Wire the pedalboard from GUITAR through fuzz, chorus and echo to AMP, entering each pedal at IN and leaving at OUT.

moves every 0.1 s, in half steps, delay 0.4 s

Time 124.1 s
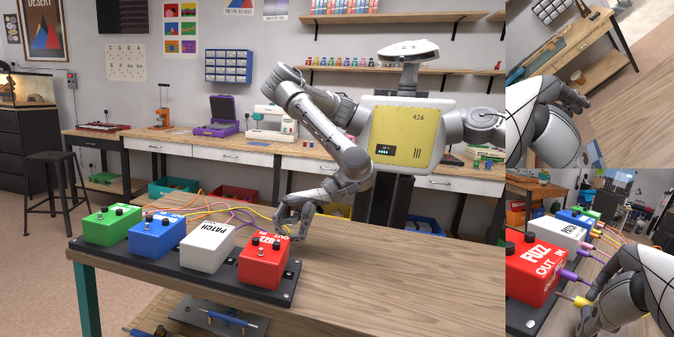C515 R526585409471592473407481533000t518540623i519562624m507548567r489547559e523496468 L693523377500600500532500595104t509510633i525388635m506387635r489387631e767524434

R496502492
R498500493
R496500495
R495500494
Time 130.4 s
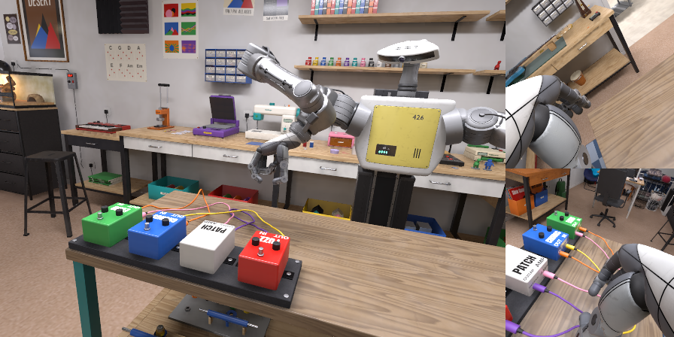C515 R511558432491593464405503532011t517532622i518572624m507547580r489544571e503478509 L693523377500600500532500595104t509510633i525388635m506387635r489387631e767525434

R375526495500502487500i499501501m500500501r500500501
R378524495498502489500t499494502r500500501
R384526497497502490500i500501501
R403536499496502492500
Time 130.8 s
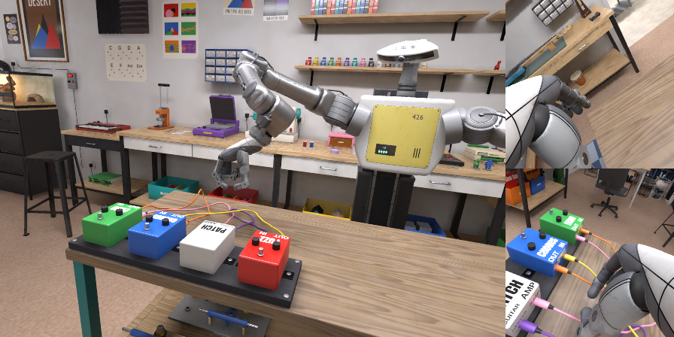C515 R487564430499594465406511533001t518539621i519565621m507547579r489544570e498483518 L693523377500600500532500595104t509510633i525388635m506387635r489387631e767524434

R426546499498502493500
R454550498
R478550499e500522477
R496544499497500500500e502512481
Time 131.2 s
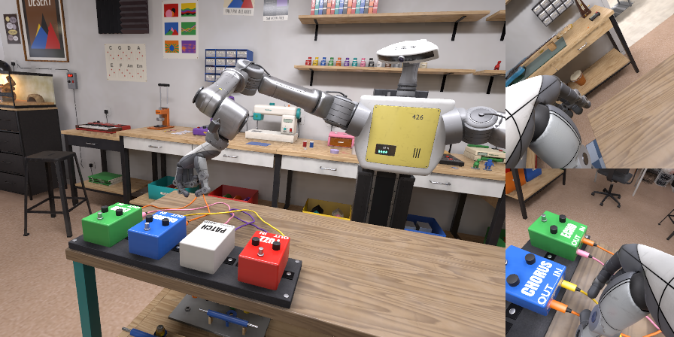C515 R462569429507593465408520535008t517533622i518568624m507547581r489543571e496490520 L692523377500600500532500595104t509510633i525388635m506387635r489387631e767525434

R502536501
R502526501
R502520501
R502514501
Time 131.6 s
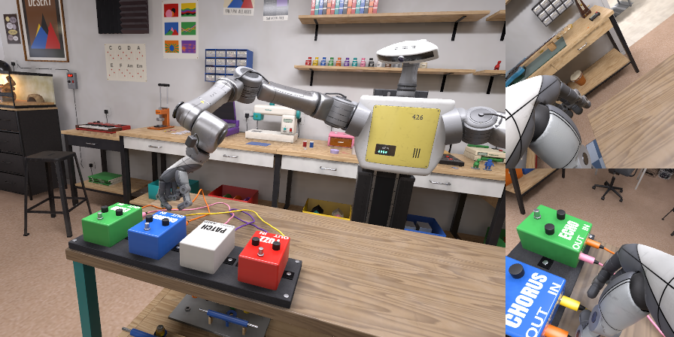C515 R453580429509593465409522535008t517533622i518568624m507547581r489543571e495496516 L692523377500600500532500595104t509510633i525388635m506387635r489387631e767525434

R502508501t500502500i500498500
R502504501t501505500i500495500
Rt501505500i500495500
Rt501505500i501494500
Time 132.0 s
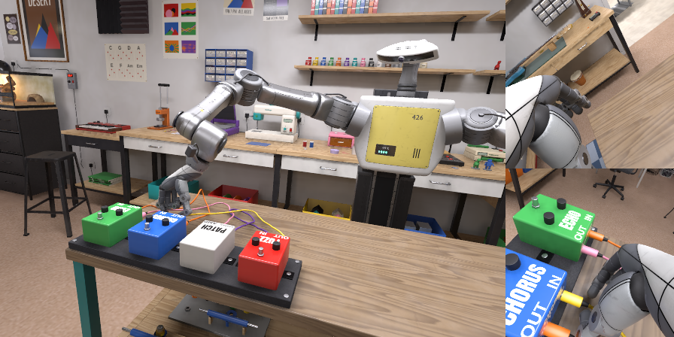C515 R453585429509593464409523535008t517533622i518568624m507547581r489543571e495498515 L692523377500600500532500595104t509510633i525388635m506387635r489387631e767525434

Rt501505500i501494500
Rt501505500i501494500
Rt501505500i500499500
Rt500502500i500498499
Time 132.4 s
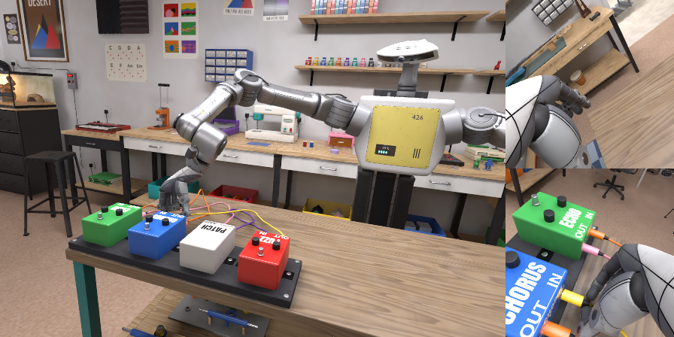C515 R453586428509593464409523535001t518538623i519564624m507547580r489543571e495499514 L692523377500600500532500595104t509510633i525388635m506387635r489387631e767525434

Rt501513494i502486492m500500498r500500498
Rt503524487i505475484m500500496r500500497
Rt504531482i507470478r500500497
Rt503527486i506474482m500500497r500500497
Rt503527485i506474481m500500497r500500497
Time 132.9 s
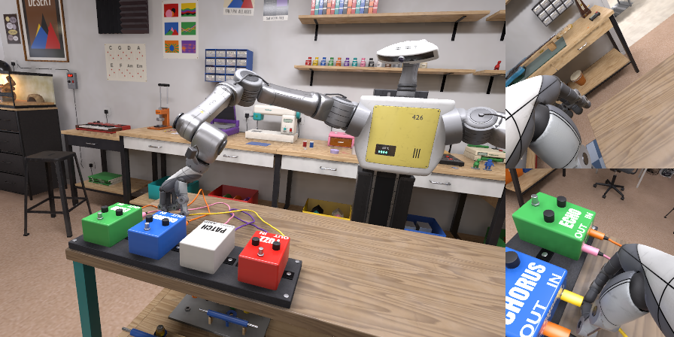C515 R453586429509593464409523535000t518542623i519560625m507547580r489543571e495499514 L693523377500600500532500595104t509510633i525388635m506387635r489387631e767525434

Rt503528484m500500497r500500497
Rt504529484i507473480m500500497r500501497
Rt504529483i507472479m500500497r500501497
R501500498t504530482m500500497r500501497
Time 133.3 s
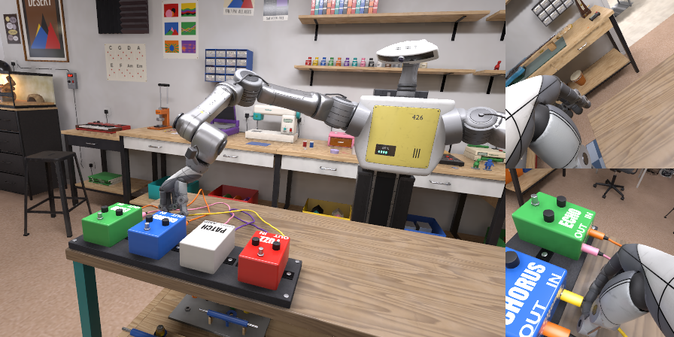C515 R453586429509593464409523535000t519544622i519558624m507547576r489543567e495499514 L692523377500600500532500595104t509510633i525388635m506387635r489387631e767525434

R499500494t504530482m500500497
R497500490t504530482m500500497r500501498
R497500488t504530482m500501498
R497500485t504530482m500501498r500502499
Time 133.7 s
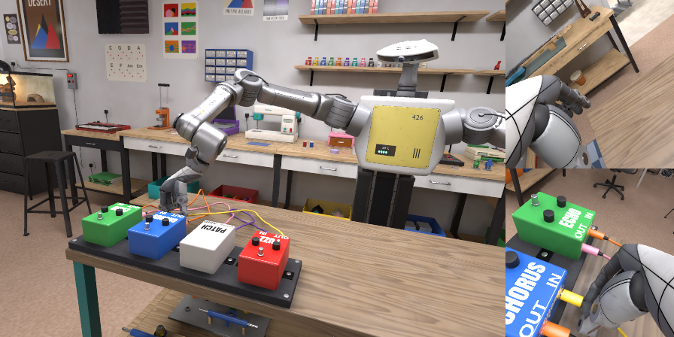C515 R453586429509593464409523535000t519544622i519558624m507547572r489544563e495499514 L692523377500600500532500595104t509510633i525388635m506387635r489387631e767525434

R498500483t504530482
R496500482t504530483
R496500479t504530483
Rt504530482
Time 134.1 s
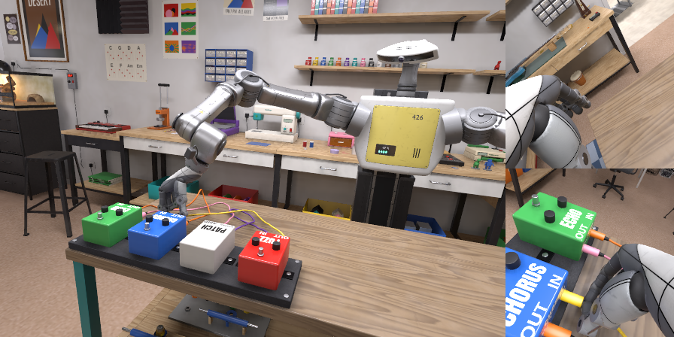C515 R453586428509593464409522535000t519544622i519558624m507548568r489546561e495499513 L693523378500600500533500595104t509510633i525388635m506387635r489387631e767525434

R498504499500500500500t504530482
Rt504530483
Rt504530483
Rt504530483
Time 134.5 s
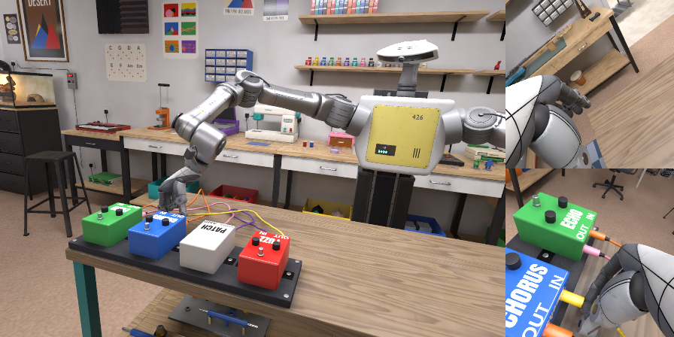C515 R452586428509593465409522535000t518543622i519558624m507548568r489547560e495500512 L693523378500600500533500595104t509510633i525388635m506387635r489387631e767525434

Rt504530483
Rt504530483
Rt504530483
R500502497t504530483
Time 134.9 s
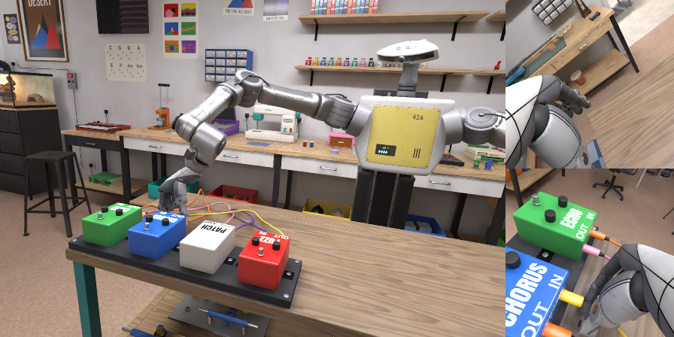C515 R452586428509593465409522535000t519543622i519557623m507548568r489547560e495500513 L693523377500600500532500595104t509510633i525388635m506387635r489387631e767525434

R503502502t504529484
R502502504t503526486i506476483m500500501r500499501
Rt501511494i503490492m500500502r500498505
Rt499495499i500506499m499499507r500497508
Rt498490500i498511500m499497509r500500507
R502502501t498488501i496511501m500498509r500499506
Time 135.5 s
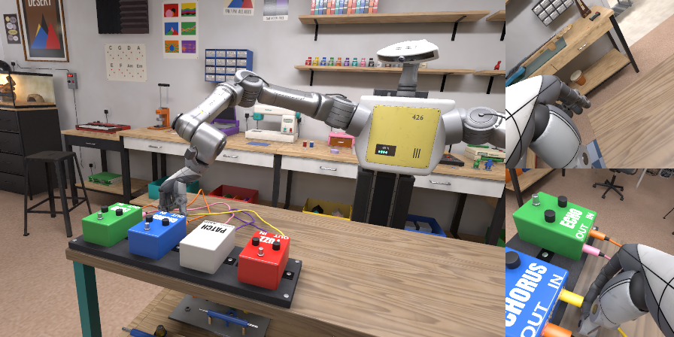C515 R453586428509593465409522535000t519544622i519557623m507548568r489547560e495499513 L693523377500600500532500595104t509510633i525388635m506387635r489387631e767525434

Rt499493501i498506501m500501506
hold
Rt500501500i500499500m500501501
R502492504
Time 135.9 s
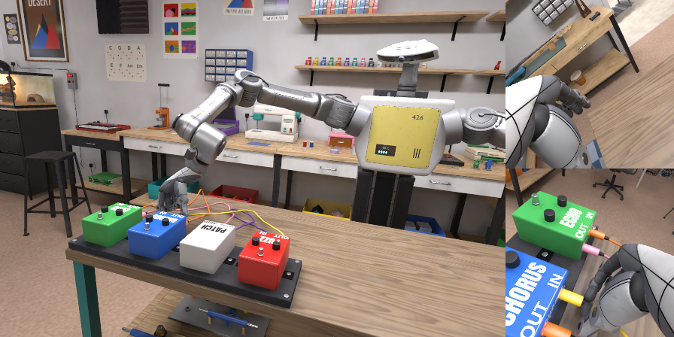C515 R453586428509593465409522535000t518539621i520563623m507547574r489544568e495499514 L693523377500600500532500595104t509510633i525388635m506387635r489387631e767525434

R502482504
R503458510
R505432519502500501500t500499500
R505418539502500504500t499496500i499504500
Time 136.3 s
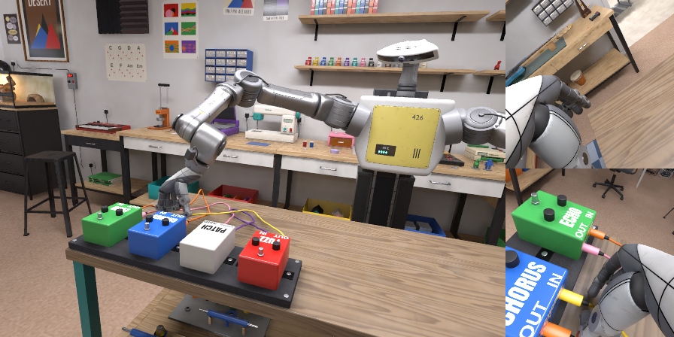C515 R453586428509593465409522535009t517532622i518569624m507547580r489544571e495499514 L692523377500600500532500595104t509510633i525388635m506387635r489387631e767525434

R501420561503500510500t499492500i499507500
R495432582506500515500t498490500i498510500
R492448600508500519500t499491500i499509500
R492462600508500519500
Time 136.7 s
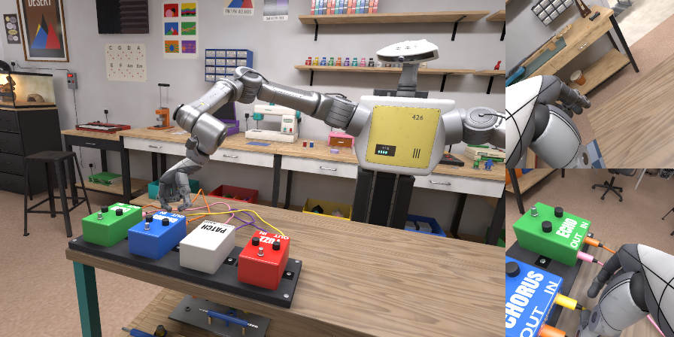C515 R453578430509593465409522535008t517533622i518569624m507547580r489544571e495495518 L692523377500600500532500595104t509510633i525388635m506387635r489387631e767525434

R492468590508500519500
R494478564507500513500
R498490536505500506500
R501498516
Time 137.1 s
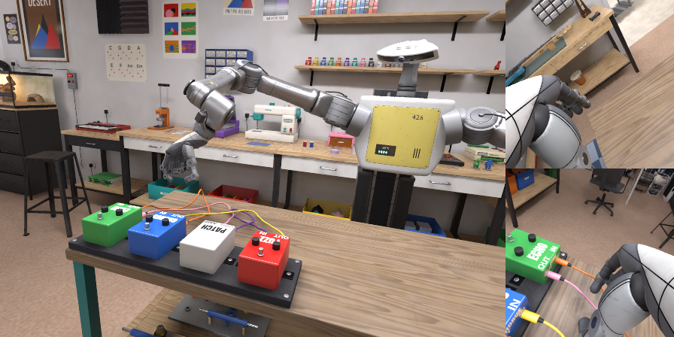C515 R452563446499595468407511536024t515523622i517579624m507547580r489544571e495488535 L693523377500600500532500595104t509510633i525388635m506387635r489387631e767525434

hold
hold
hold
hold
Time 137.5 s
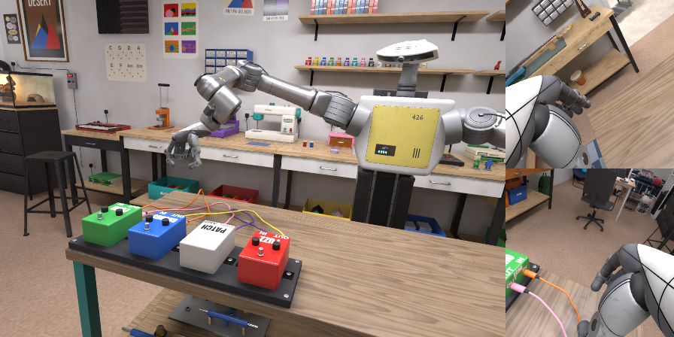C515 R450558460490595472407501536027t515520622i517581624m507547580r489544571e496487548 L693523378500600500532500595104t509510633i525388635m506387635r489387631e767525434

hold
R503500502
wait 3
R500500503
hold
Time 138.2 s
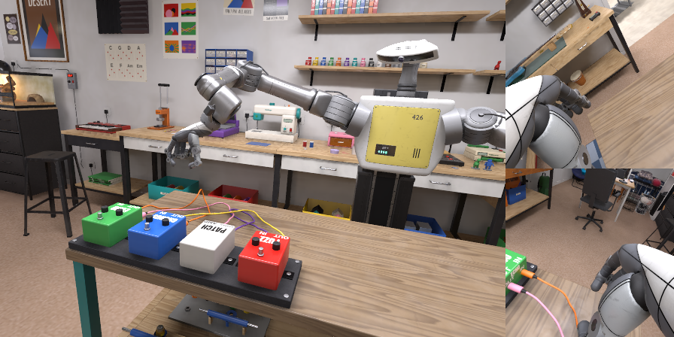C515 R450558461490596473407501536027t515520622i517581624m507547580r489544571e496487548 L692523377500600500532500595104t509510633i525388635m506387635r489387631e767525434

hold
hold
hold
hold
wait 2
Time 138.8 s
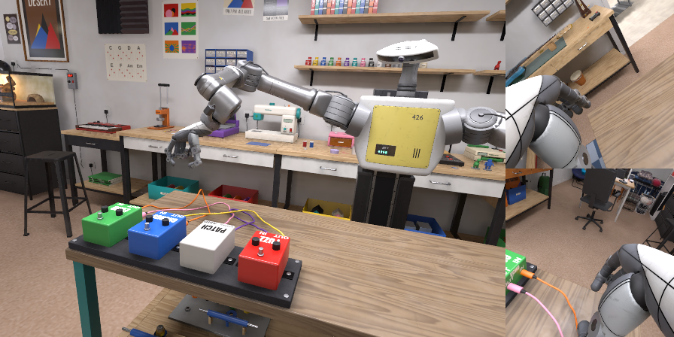C515 R450557461490596473407501536027t515520622i517581624m507547580r489544571e496487549 L692523377500600500532500595104t509510633i525388635m506387635r489387631e767525434

hold
hold
hold
hold
